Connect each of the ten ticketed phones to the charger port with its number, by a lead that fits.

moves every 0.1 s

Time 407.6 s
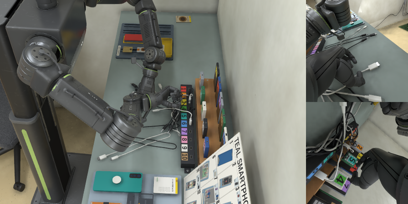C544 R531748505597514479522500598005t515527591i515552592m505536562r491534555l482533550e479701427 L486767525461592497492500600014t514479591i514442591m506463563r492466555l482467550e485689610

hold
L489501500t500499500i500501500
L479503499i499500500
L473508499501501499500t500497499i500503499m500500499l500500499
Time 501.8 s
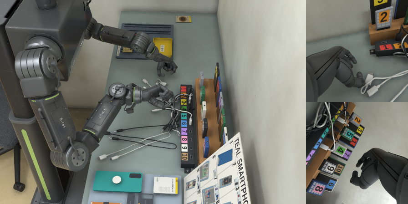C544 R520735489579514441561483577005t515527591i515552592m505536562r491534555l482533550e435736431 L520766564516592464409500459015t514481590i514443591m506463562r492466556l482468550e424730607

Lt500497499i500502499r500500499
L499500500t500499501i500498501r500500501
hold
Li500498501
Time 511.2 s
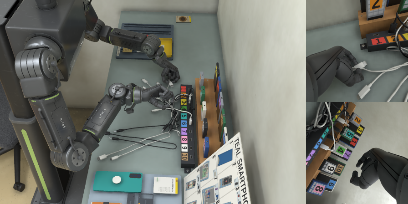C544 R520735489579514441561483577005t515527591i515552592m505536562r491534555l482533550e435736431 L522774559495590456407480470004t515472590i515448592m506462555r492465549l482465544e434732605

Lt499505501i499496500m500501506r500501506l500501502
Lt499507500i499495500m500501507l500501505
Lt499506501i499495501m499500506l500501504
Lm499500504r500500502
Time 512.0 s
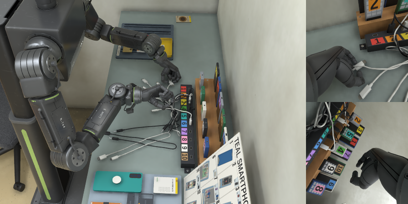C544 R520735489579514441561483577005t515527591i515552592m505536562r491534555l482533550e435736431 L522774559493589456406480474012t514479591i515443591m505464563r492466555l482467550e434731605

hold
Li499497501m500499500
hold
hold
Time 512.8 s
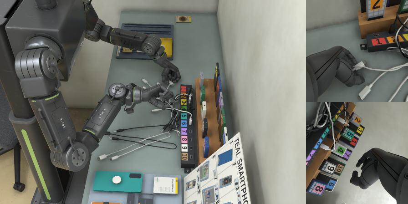C544 R520735489579514441561483577005t515527591i515552592m505536562r491534555l482533550e435736431 L522774559495589455407480470008t515475590i515446590m505463561r492466554l482467549e434732604

L500500500500491501500t499502500i499498501m500500502r500500502l500500501
L500500500500492501500i499497502r500500502
L500500500499494501500t500503501i499496502m500501504
Li499496502
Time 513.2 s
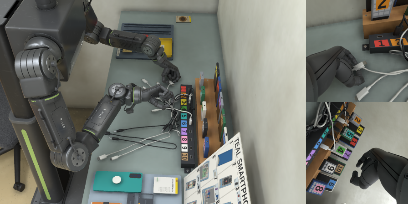C544 R520735489579514441561483577005t515527591i515552592m505536562r491534555l482533550e435736431 L523774559498589455410478462010t514477590i515446591m505463562r492466555l482467550e433734602

hold
L500501500500499500500t500498500i499501501
Lt500495500i500504501m500499499
hold
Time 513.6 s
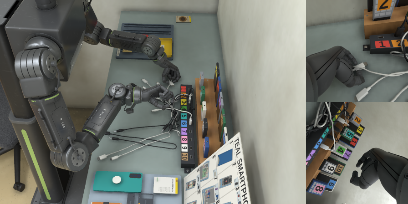C544 R520735489579514441561483577005t515527591i515552592m505536562r491534555l482533550e435736431 L523774559498589454411478461009t514476590i515446591m505464563r492466555l482467550e433734601

Li500504500
Lt500499500i501505500
Lt500502500i500501500
Lt500498499i500503499m500500499r500500499l500500499
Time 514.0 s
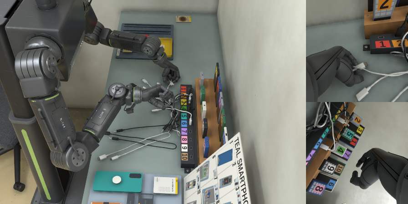C544 R520735489579514441561483577005t515527591i515552592m505536562r491534555l482533550e435736431 L523774559499589454411478460005t514474591i515450592m505463562r492466555l482467550e433734601

Lt501496498i501504498m500500497r500500497l500500498
hold
Lm500500497l501500498
Li500504498m500500497r500500498l501499498
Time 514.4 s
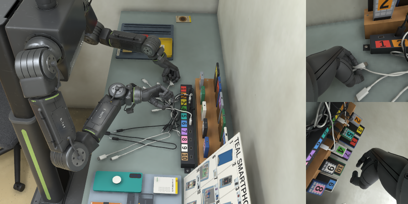C544 R520735489579514441561483577005t515527591i515552592m505536562r491534555l482533550e435736431 L523774559499589454411478460004t515474590i516450591m505463559r492466553l482467548e433734601

Lr500500498
Lt500496498m500500497r500500498l500500498
hold
Lm500500498r500499498l500500498
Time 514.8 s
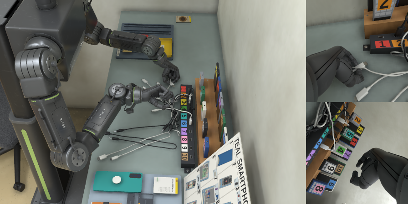C544 R520735489579514441561483577005t515527591i515552592m505536562r491534555l482533550e435736431 L523774559499589454411478460004t515474590i515451591m505463556r492466550l482467546e433734601

hold
hold
hold
hold
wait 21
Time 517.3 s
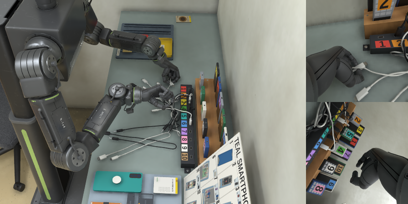C544 R520735489579514441561483577005t515527591i515552592m505536562r491534555l482533550e435736431 L523774559499589454411478460004t515474590i515451591m505463555r492465549l482466544e433734601

hold
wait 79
L499500499501500498500
L498501499502500496500
L498501499503499494500
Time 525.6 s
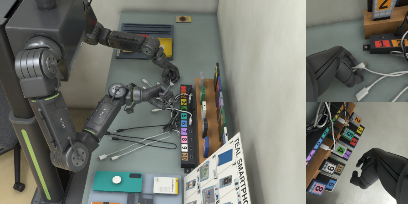C544 R520735489579514441561483577005t515527591i515552592m505536562r491534555l482533550e435736431 L523774559500589455411480460004t515474590i515451591m505463555r492465549l482466544e432734601

L498501499503499493500
L498501499503499493500
L499501499503499492500
L499501500504499492500
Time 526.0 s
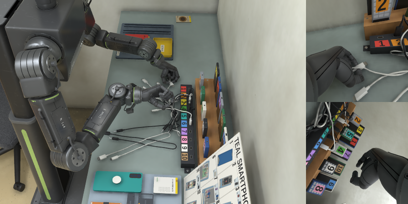C544 R520735489579514441561483577005t515527591i515552592m505536562r491534555l482533550e435736431 L523774559509591459410490458004t515474590i515451591m505463555r492465549l482466544e429735600

L499502500504499492500
L499502500504498493500
L499502499503499493500
L499502499502499495500
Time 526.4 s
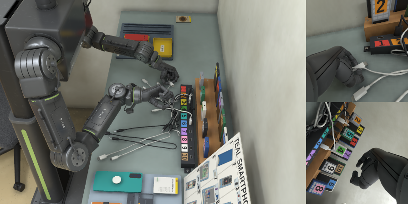C544 R520735489579514441561483577005t515527591i515552592m505536562r491534555l482533550e435736431 L523775559516591463410499457004t515474590i515451591m505463555r492465549l482466544e426736598

hold
hold
hold
L499497500t500494499i501505499r499499499l500499500
L499494499501501499500t500492498i501507498m500499499l500499499
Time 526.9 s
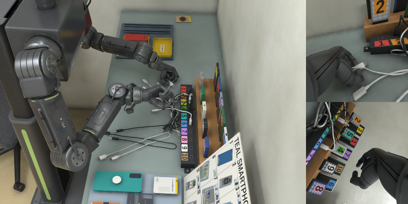C544 R520735489579514441561483577005t515527591i515552592m505536562r491534555l482533550e435736431 L523775559518591463410500456004t515474590i515451591m505463555r492465549l482466544e425736597

L499490499503502498500t500492497i501507497
L500488498504504497500t500493497i501507497r500499499
L499487497506506496500t500495498i501505498m500500499
L500486496508509494500t500496498i501504498m501500500
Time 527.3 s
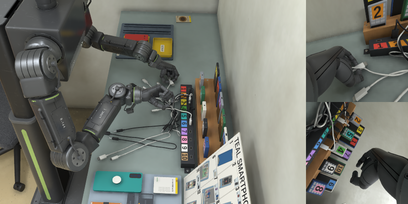C544 R520735489579514441561483577005t515527591i515552592m505536562r491534555l482533550e435736431 L523772559519592466409504460004t515473590i515451592m505462554r491464548l482465543e425736598

L499486494511511492500m500500501r500501501l500500501
L499487493514514491500
L499488493515515490500
R499500501 L499489493516516489500e504492514
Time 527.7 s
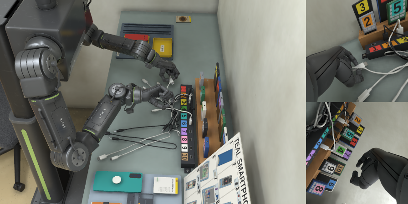C544 R520735489579514441561483577005t515527591i515552592m505536562r491534555l482533550e435736431 L523768557523594477405517474004t514474590i515451592m505462554r491465549l482465544e426734601

R502501509 L500490493516516489500
R505503519 L499491492516516489500
R508504532 L499492493516516489500
R510506541 L499493493516516489500
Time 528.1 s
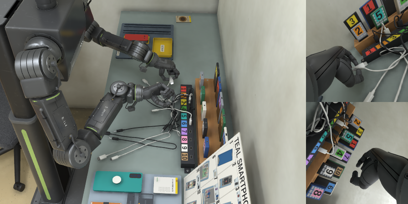C544 R521736492579514440561483577005t515527591i515552592m505536562r491534555l482533550e437738436 L524765556531594488405530493004t514474590i515451592m505462554r491465549l482465544e427732605

R512507546e518505542 L499494493516516489500
R512507547500499500500 L499494493516516489500
R511506542 L499494492516516489500
R508505534 L499494492516517489500
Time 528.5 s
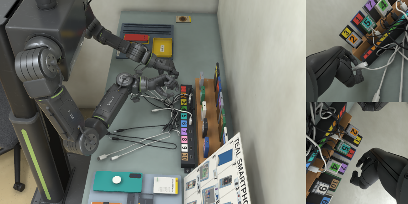C544 R526739509579513440561483577005t515527591i515552592m505536562r491534555l482533550e443739450 L524763554542591500411542520004t514474590i515451592m505462554r491465549l482465544e428730608

R505502522 L499495492516517489500
L499495493516516489500
L499495493516516489500
L499495493516516490500
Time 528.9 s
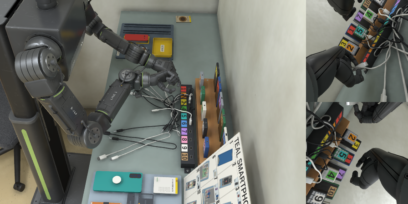C544 R527739515579513441561483578005t515527591i515552592m505536562r491534555l482533550e444739456 L524761552552585506421546541004t514474590i515451592m505462554r491465549l482465544e429727611

L500496493516516490500
L501496493515516489500
L501496493515516489500
L501496493516516489500
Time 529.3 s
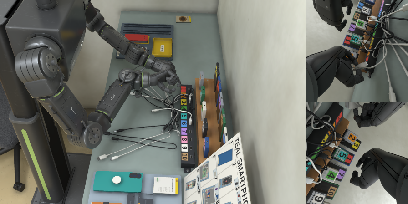C544 R527739515580514441561483578005t515527591i515552592m505536562r491534555l482533550e444739456 L525760550565575511438544565004t514474590i515451592m505462554r491465549l482465544e432725614

L502496494516516489500
L502496494516516489500
L503496494516516490500
L504496493516516490500
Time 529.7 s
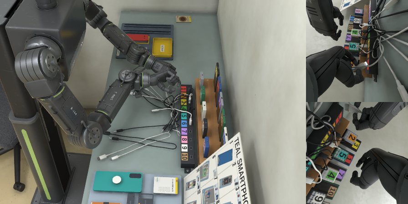C544 R527739515580514441561483578005t515527591i515552592m505536562r491534555l482533550e444739456 L527758548576564511457537582004t514474590i515451592m505462554r491465549l482465544e435722617

L505496494516516490500
L506496494516516489500
L507496494516516489500
L508497494516517489500
